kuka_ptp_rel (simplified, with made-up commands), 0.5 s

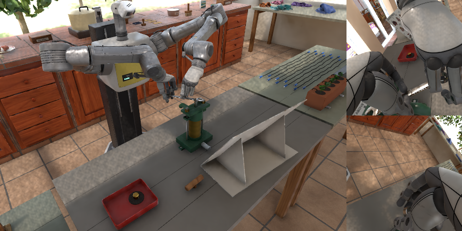R joints 108 63 -87 118 136 -49 -56, 515 -51 202, 16 8 -98, -44 90 0, 18, tips 16 33 134, 26 68 135, 7 68 135, -11 43 71. L joints 111 57 -96 116 109 -30 21, 584 -13 218, -11 -19 -98, -51 85 -10, 0, tips 18 -41 123, 20 -63 124, 7 -49 68, -11 -47 61. Torso joints 595. Base. Camera 1269 -652 765, -63 53 -57, 65 76 -3

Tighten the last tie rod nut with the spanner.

R: PTP_REL {A1 0.82, A2 -0.67, A3 -0.76, A4 -0.89, A5 0.77, A6 0.13, A7 -0.57}
R: GRIP(18.4)
L: PTP_REL {A1 -0.15, A2 0.14, A3 -0.16, A4 -0.17, A5 -0.31, A6 -0.23, A7 -0.04}
SET_torso({t1 -1.2})
